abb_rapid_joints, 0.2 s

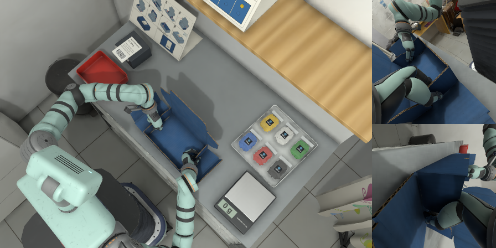R joints 24 24 -21 121 54 -82 -37, 500 -109 21, 70 -13 -70, 8 99 -9, 0, tips 12 31 104, 18 40 105, 2 42 104. L joints 54 43 -39 101 113 -100 -3, 456 109 28, -10 14 -99, 0 99 14, 0, tips 13 -31 104, 18 -41 105, 5 -42 104. Torso joints 208. Base. Camera 257 -369 1511, 20 25 -95, 73 -68 -3
T_ROB_R: MoveAbsJ [24.5,24.4,-20.8,120.8,53.6,-82.1,-37.4], vmax, fine, tool0;
T_ROB_R: g_MoveTo 0.0;
T_ROB_R: Set_thumb [12.0,31.1,104.1];
T_ROB_R: Set_index [17.7,40.2,104.9];
T_ROB_R: Set_middle [1.7,42.1,104.1];
T_ROB_L: MoveAbsJ [53.8,43.0,-39.3,100.6,113.2,-99.7,-2.7], vmax, fine, tool0;
T_ROB_L: g_MoveTo 0.0;
T_ROB_L: Set_thumb [12.7,-31.3,103.8];
T_ROB_L: Set_index [17.7,-40.5,105.0];
T_ROB_L: Set_middle [5.5,-41.5,103.7];
Set_torso [207.7];
Set_base [0.0,0.0,0.0];

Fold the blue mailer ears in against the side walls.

T_ROB_R: MoveAbsJ [24.4,24.4,-20.9,120.6,53.1,-81.8,-37.8], vmax, fine, tool0;
T_ROB_R: g_MoveTo 0.6;
T_ROB_R: Set_thumb [17.1,61.0,88.1];
T_ROB_R: Set_index [14.7,19.0,93.1];
T_ROB_R: Set_middle [3.6,35.1,100.1];
T_ROB_L: MoveAbsJ [53.8,43.2,-39.4,101.0,113.2,-99.8,-2.8], vmax, fine, tool0;
T_ROB_L: Set_thumb [16.7,-54.2,93.8];
T_ROB_L: Set_index [15.7,-24.5,97.0];
T_ROB_L: Set_middle [4.5,-36.5,100.7];
